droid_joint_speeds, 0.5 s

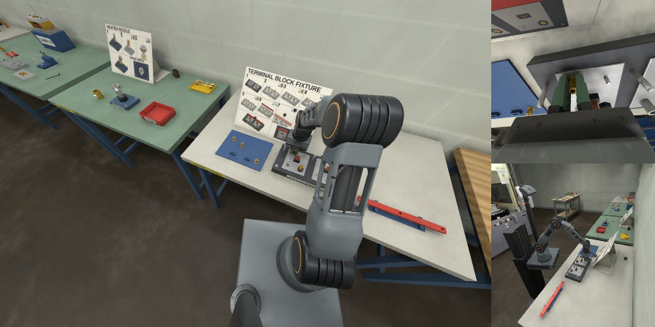R joints 1 32 104 0 43 19, 516 -6 58, 0 0 -100, -34 -94 0, 13. Torso joints 505. Base. Camera 11 174 671, 55 6 -83, 10 -99 0

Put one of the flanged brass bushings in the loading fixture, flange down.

[0.00, 0.01, 0.00, 0.00, -0.01, 0.00, 0.68, 0.000, 0.000, 0.000, 0.000]
